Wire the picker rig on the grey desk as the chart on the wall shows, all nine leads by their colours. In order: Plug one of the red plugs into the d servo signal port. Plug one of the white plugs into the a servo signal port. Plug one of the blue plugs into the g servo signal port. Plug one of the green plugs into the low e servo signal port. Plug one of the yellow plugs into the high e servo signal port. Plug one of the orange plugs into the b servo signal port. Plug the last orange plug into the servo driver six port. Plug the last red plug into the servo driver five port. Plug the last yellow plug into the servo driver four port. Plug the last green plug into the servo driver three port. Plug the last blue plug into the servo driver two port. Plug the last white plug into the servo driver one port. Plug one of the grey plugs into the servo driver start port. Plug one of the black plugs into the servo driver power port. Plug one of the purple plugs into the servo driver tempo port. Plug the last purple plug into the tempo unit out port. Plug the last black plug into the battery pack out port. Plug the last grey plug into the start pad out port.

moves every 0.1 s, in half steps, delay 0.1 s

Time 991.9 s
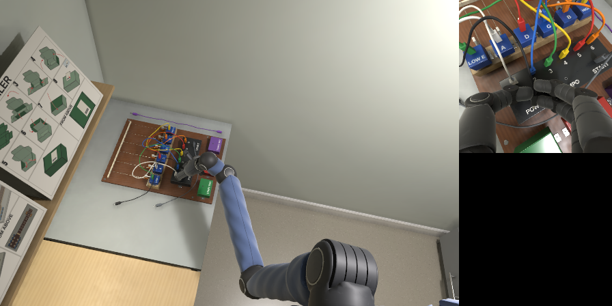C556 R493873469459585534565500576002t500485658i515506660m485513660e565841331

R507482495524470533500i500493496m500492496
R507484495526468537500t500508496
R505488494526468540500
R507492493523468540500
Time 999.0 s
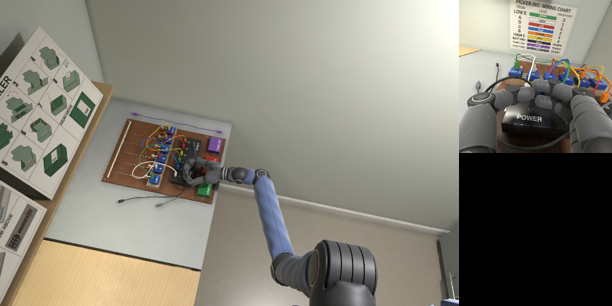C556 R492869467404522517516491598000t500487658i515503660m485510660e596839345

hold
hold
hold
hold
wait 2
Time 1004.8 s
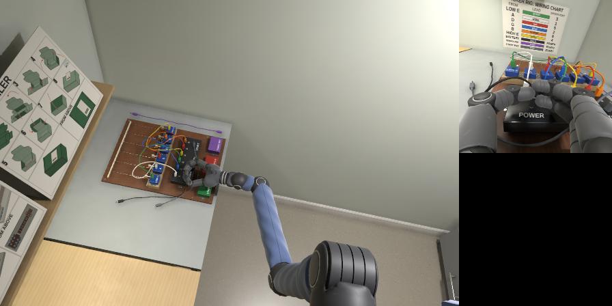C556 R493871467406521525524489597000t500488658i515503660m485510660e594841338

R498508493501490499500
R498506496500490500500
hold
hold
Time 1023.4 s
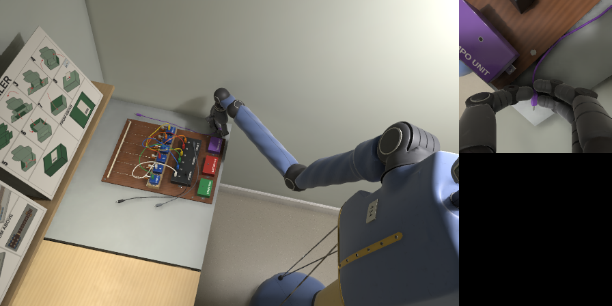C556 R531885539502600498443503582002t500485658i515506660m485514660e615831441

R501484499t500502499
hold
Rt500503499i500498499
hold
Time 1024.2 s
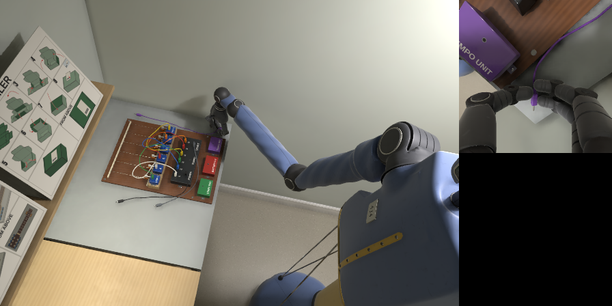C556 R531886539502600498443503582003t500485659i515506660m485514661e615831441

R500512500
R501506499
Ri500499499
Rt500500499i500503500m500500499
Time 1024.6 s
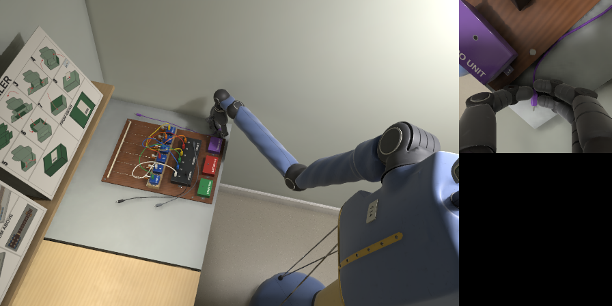C556 R531888539502600498443503582003t500485659i515506660m485514661e616831441

R500500497t500497499i500509500m500503499
Rt500496500i500511501m500504500
Ri500510500
Ri500508501m500504501
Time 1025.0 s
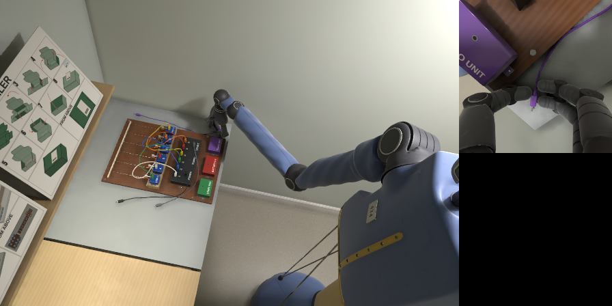C556 R531888539502600498443503582012t500481659i515515659m485516659e616831441

R503498497i500506501m500504501
hold
R504498498
R507498501
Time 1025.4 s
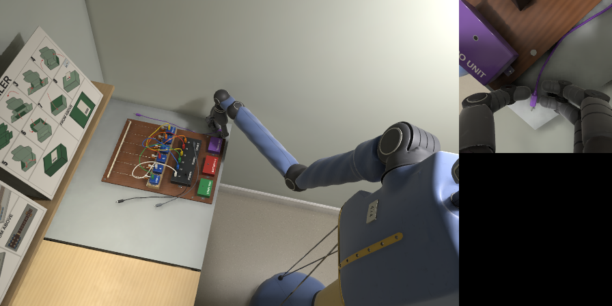C556 R531888539502600498443503582016t500480659i515520659m485519660e616831441

R511500502
Ri500501502
Rm500501502
Ri500500502
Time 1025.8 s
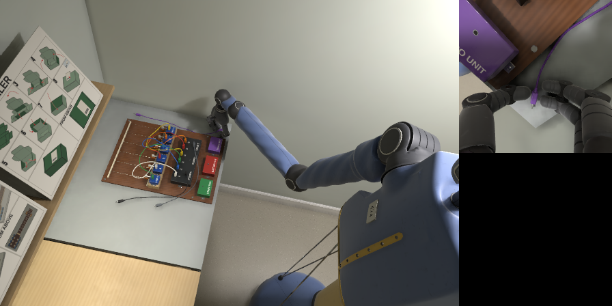C556 R532888540501600498443502582017t500480659i515520660m485519660e616831441

hold
R504500498i500499501
R506498500500500500500
R507498501501500501500t500505500i500495500m500495500
Ri500494500
R504500498i500494500m500494500
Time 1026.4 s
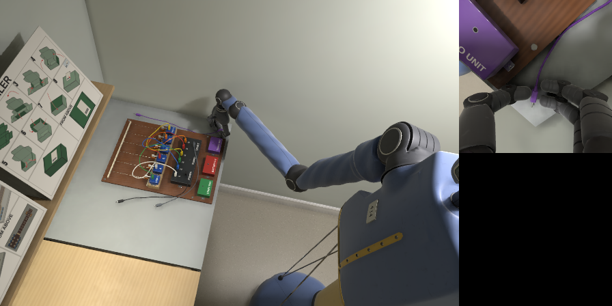C556 R533888540501600499443501582009t500484659i515516660m485516660e617832441

Rt500504500i500495500m500495500
Rt500499500i500495500m500499500
Rt500500499i500499499m500499499
Rt500503497i500497498m500497498
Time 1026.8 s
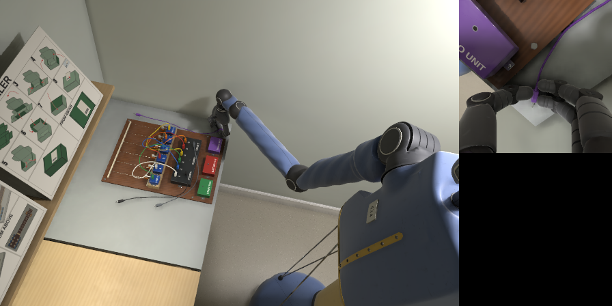C556 R533888540501600499443501582006t500484659i515512660m485513660e617832441

Rt500505497i500496498m500495498
Rt500505497
Rt500505498
hold
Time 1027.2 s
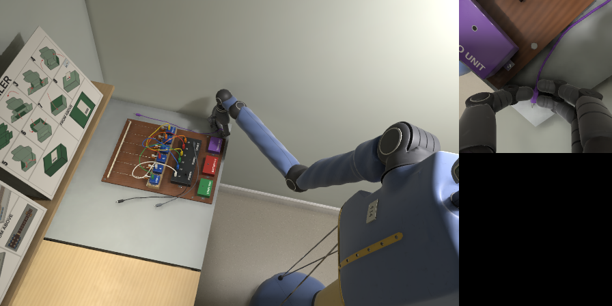C556 R533888540501600499443501582004t500485658i515512660m485513660e617832441

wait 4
R501494496
R501488496
R501482499t500503499i500497499m500497499
R501478499
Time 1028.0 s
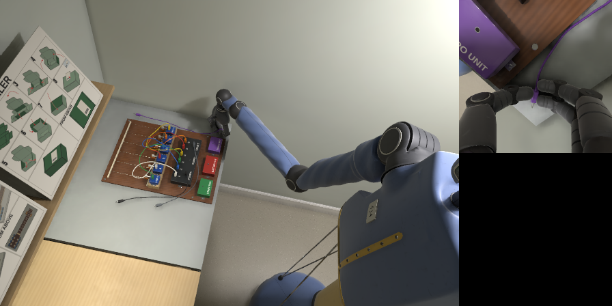C556 R533887540501600499443501582005t500485658i515512660m485513660e617832441

R501474499
R501476499m500496498
hold
hold
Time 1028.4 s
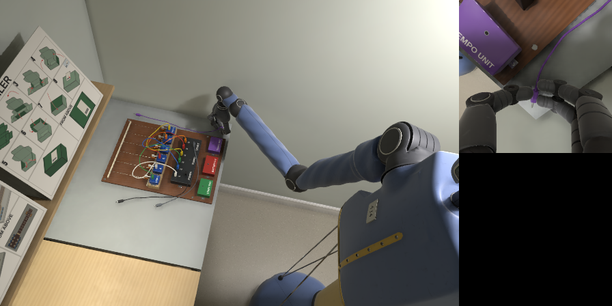C556 R533883540501600499443501582005t500485659i515512660m485513660e616832441

hold
hold
hold
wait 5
R500472497506496500500
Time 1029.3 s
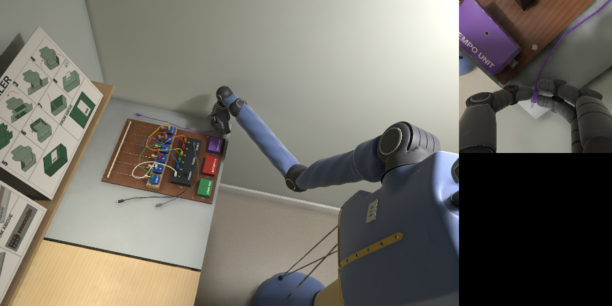C556 R533883540501600499443502582005t500485659i515512660m485513660e616832441

R498448496513494501500t500504498i500496498m500496498
R497424497517492502500
R496410496519492506500t500505498m500495498
R493396499522492509500t500506497i500495498
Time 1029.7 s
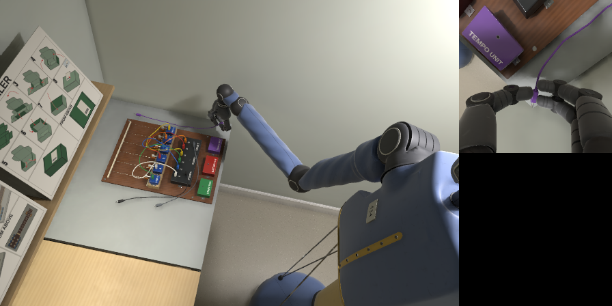C556 R532869540499599510439491579004t500485659i515511660m485512660e621833441

R490392499522492512500i500495497m500494497
R490390502522492512500
R487390502522494515500
R486388503522496518500
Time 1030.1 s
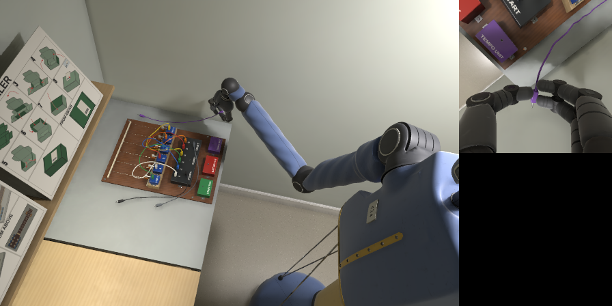C556 R529846541489596526437473572004t500485659i515511660m485512660e625834442

R486388503521496519500
R489390503519496518500
R487390505519496518500
R487390505521498519500e489494509
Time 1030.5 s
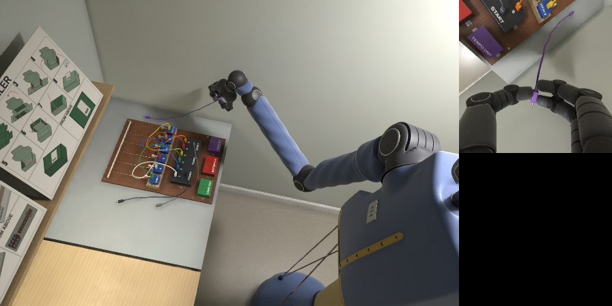C556 R526823542476589539439454565004t500485659i515511660m485512660e625833443

R490388505521498519500e488494510
R494388503519498520500e491492513
R496388502519498520500e494492516
R497388500519500520500e495492517
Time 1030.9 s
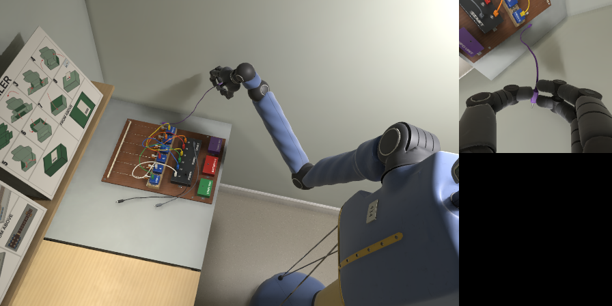C556 R524799544463578551446438557004t500485659i515511660m485512660e624832445

R500390500519500520500
R504402498516500518500i500496498m500495498
R506416497515500516500
R507426495513500515500i500495498
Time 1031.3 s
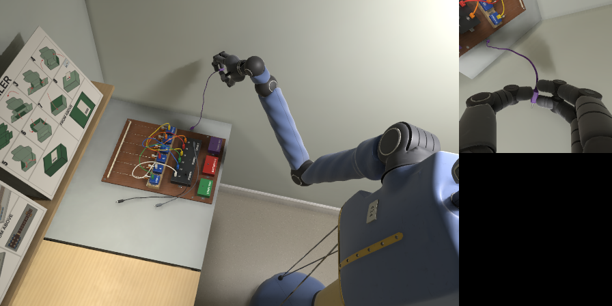C556 R524779544454566560455425549004t500485659i515511660m485512660e623831449

R510432495512500514500i500496498
R510436495510500512500t500505498m500496498
R508442494510500509500
R508452494509500508500
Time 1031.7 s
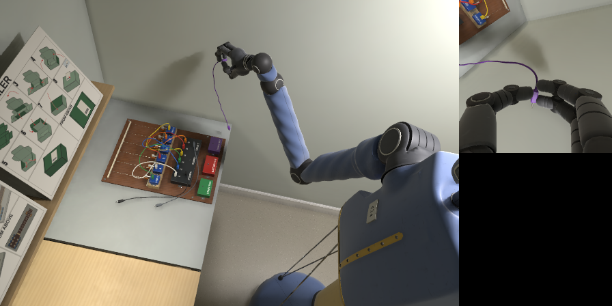C556 R525765543449557564462418542004t500485659i515511660m485512660e622830450

R508464494506502508500t500505497
R504478496
R503490497503500503500
hold
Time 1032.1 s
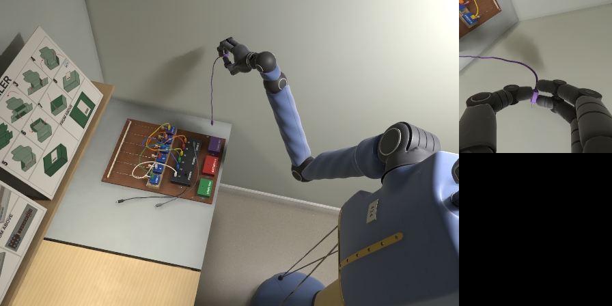C556 R526761543447553566465415540004t500485659i515511660m485512660e623829452

hold
hold
hold
hold
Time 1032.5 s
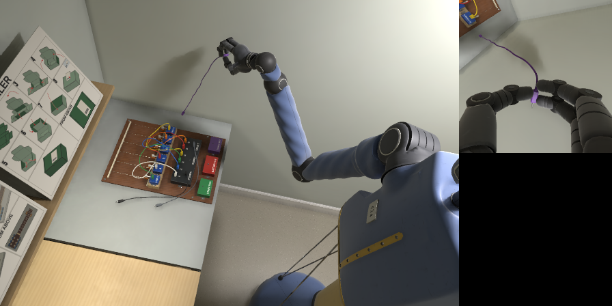C556 R526761543447553566466415540004t500485659i515511660m485512660e624830452

R504498496
hold
hold
hold
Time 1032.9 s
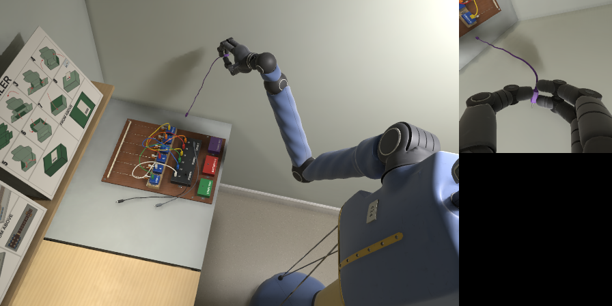C556 R526761543447552566466415540004t500485659i515511660m485512660e624830452

hold
hold
hold
B495500500
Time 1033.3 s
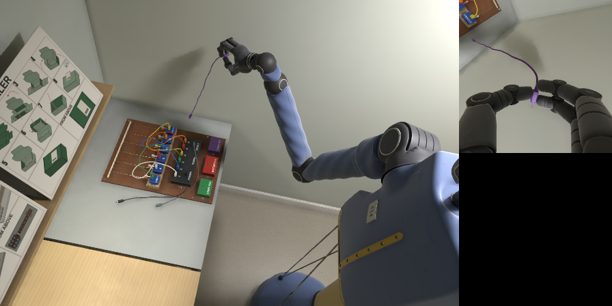C556 R526761543447553566466415540004t500485659i515511660m485512660e624830452

B483501499
R506494497500500500500 B468502499
B455503499
R512488492 B448504498
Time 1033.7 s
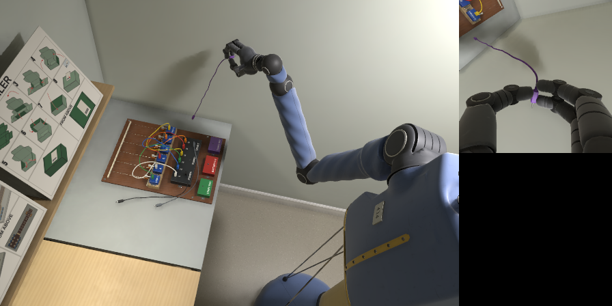C556 R538761541447553566465415540004t500485659i515511660m485512660e636830448

B448504498
B453503498
B464502498
B480501499
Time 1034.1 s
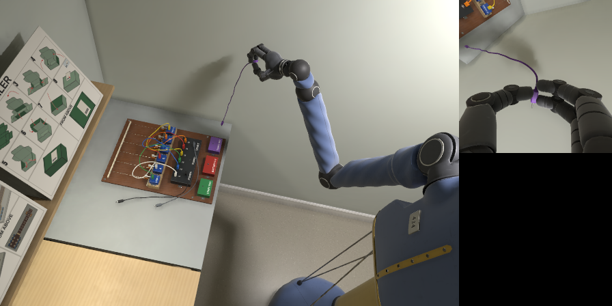C556 R560760537447552567466415540004t500485659i515511660m485512660e656829446

hold
hold
hold
hold
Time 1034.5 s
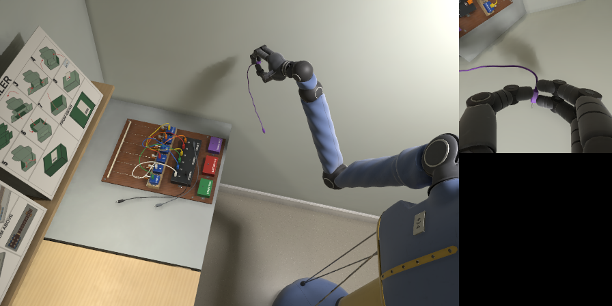C556 R559761537448553567465415540004t500485659i515511660m485512660e658829445

hold
R507494495
hold
hold
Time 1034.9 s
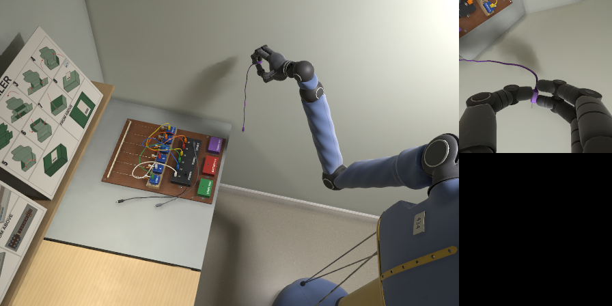C556 R560761537447553567466415540004t500485659i515511660m485512660e658830445

hold
hold
R496492475501496501500
R488488451501492501500
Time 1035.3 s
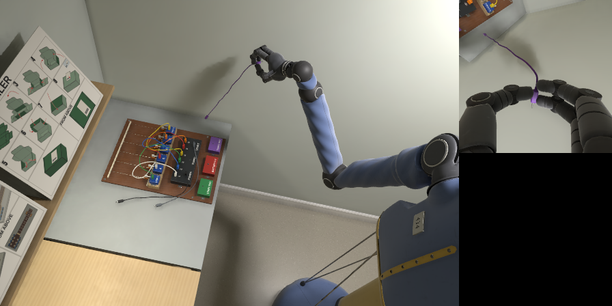C556 R559761536447553567466415540004t500485659i515511660m485512660e658829445

R477488427503490503500
R471486416504488504500
R469488406504486504500
R466488398503484503500t500506497m500495498
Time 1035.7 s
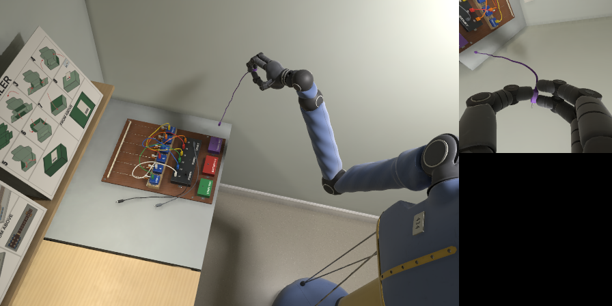C556 R554759521441550563464413535004t500485659i515511660m485512660e657832440

R466490392503482503500i500495498m500494497
R466490392502482504500t500507496
R466490392499482504500
R465490394497482503500e450512410
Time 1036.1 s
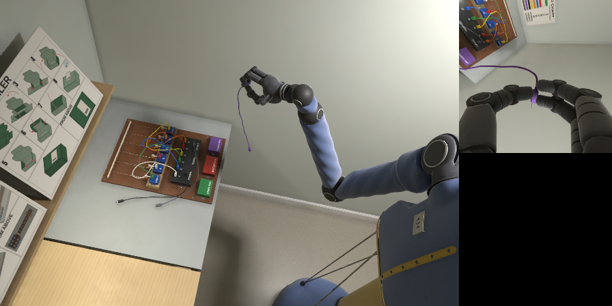C556 R546758496432548556462412529004t500485659i515511660m485512660e655835430

R465492391496482504500t500506497i500496498e454510411
R466494392496484504500t500505497m500495498e464508421
R467496394497484503500t500506497e466506422
R467496394496482502500m500494497e467504423
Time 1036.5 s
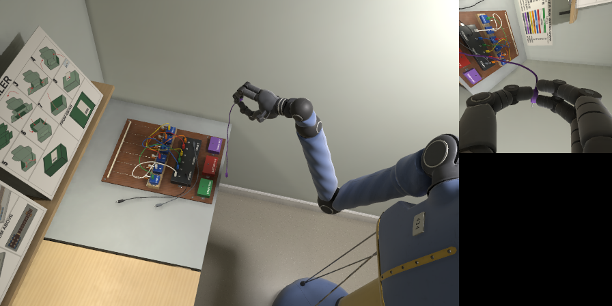C556 R538757474425547546461412526004t500485659i515511660m485512661e650836417

R469496392493482502500t500507496i500495497e467504421
R467496391493482502500e469502422
R466498392494482500500t500506497i500495498e472500428
R466500395496484499500t500507496e473498432
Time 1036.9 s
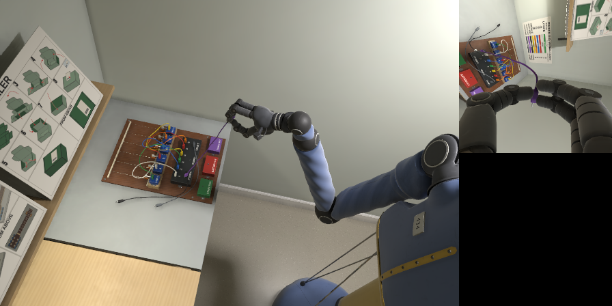C556 R531757454420548536459412525004t500485659i515511660m485512660e647837409

R467500394496484499500e472496433
R467502394494484497500i500495497e472496436
R465508394493484496500e472496436
R460514395491484495500e475496442
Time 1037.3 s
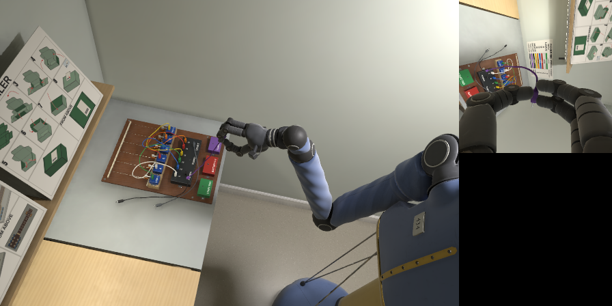C556 R523759429417551524454414523004t500485659i515511660m485512660e642836399

R461528401488486492500e482496451
R458542412485490489500e487496461
R456564438484500488500e498500482
R453582465481508488500e508502500
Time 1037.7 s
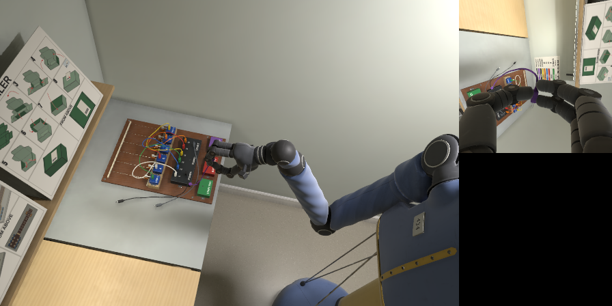C556 R513768411420559515447420529004t500485659i515511660m485512660e640836397

R452592491476514491500e520506516
R449594508472520495500e525506526
R446592518470524503500e527506539
R443588524469524507500e530506544
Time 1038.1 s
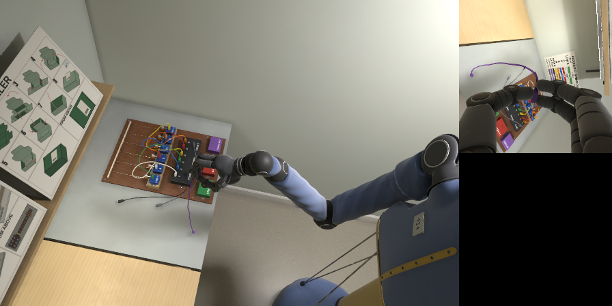C556 R502788412424564514450430550004t500485659i515511660m485512660e644836406

R440584532469524513500e531506537
R436588539470526518500e533506523
R443586553471524522500e539512496
R457580558473522527500e545520452
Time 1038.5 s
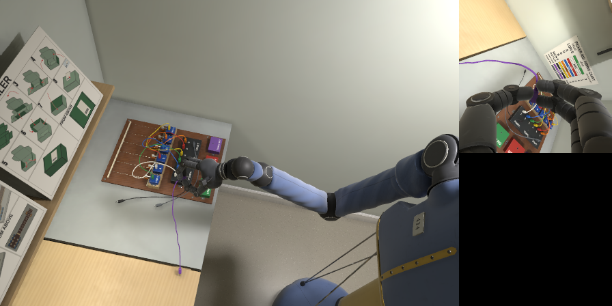C556 R488806420420559513467439572004t500485659i515510660m485512660e650838410

R479576570474520531500e556522443
R502574581476520532500
R523568590477518531500
R535564592480516528500
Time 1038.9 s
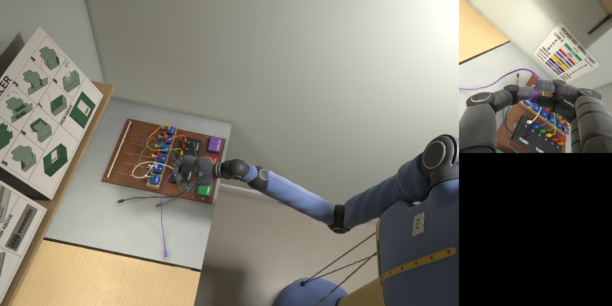C556 R486821436412544515489449585003t500485659i515510660m485512660e662842399

R542562590481514526500
R545560587483512525500e559510500
R546560586483510525500
R545558587483510525500t500506497i500496498
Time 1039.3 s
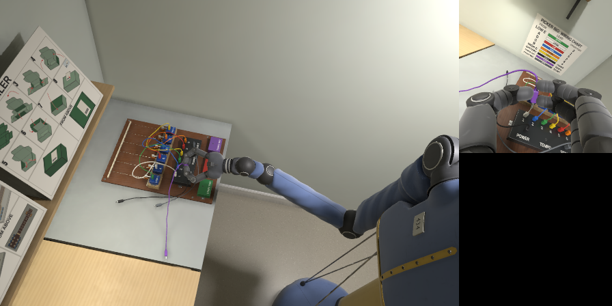C556 R495834455406530518505461592003t500485659i515510660m485512660e674844397

R540560583482508522500
R536564582482506522500t500505497m500495498
R527570580482504522500
R516574574484504520500
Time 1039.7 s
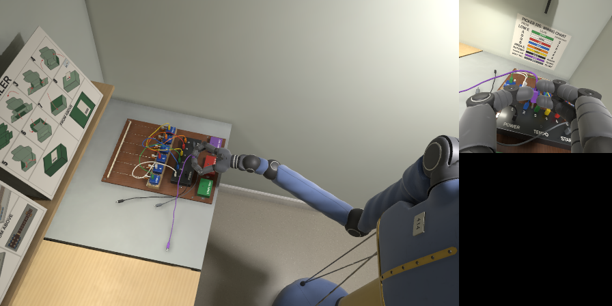C556 R502848473403517518514475596004t500485659i515510660m485512661e680844400

R502570562485502516500
R492566547489500512500
R486554533493500507500
R484540518496498504500
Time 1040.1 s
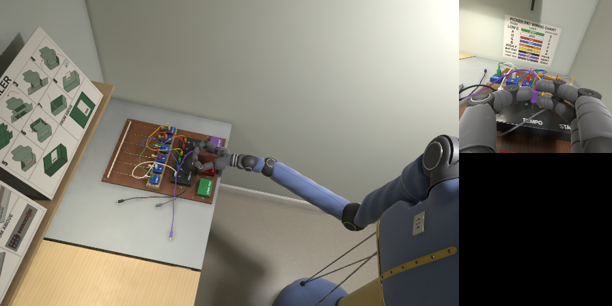C556 R501863485402509518516485598004t500485659i515510660m485512661e675843406

R488522508t500506497
R494512503t500505497
R497502500499500499500
hold
